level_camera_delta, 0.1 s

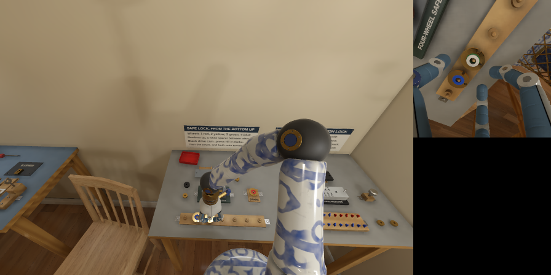R 16 733 340, 1 100 0, 8 0 -100, 50, tips 0 -58 147, 18 10 147, -18 10 147. Base. Camera 805, 0 64 77, 100 0 0

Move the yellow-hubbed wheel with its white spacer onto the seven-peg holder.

R502480517500500500501i500500500m500500500 B500500500
